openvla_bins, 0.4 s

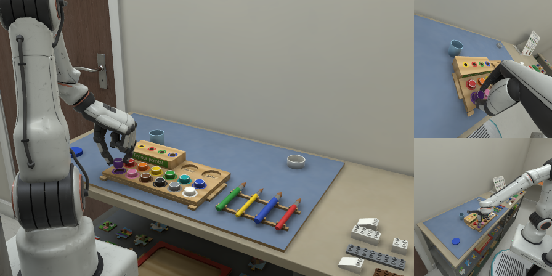R -261 59 1355, -1 91 41, 98 -7 19, 12, tips 21 42 176, 22 88 178, 10 64 89, -15 60 80, -31 59 72. Base. Camera 677, 1 -91 -41

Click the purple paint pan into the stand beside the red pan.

128 131 129 128 128 128 0 128 128 128 128 128 128 128 128 128 128 128 128 128 128 128 128 128 128
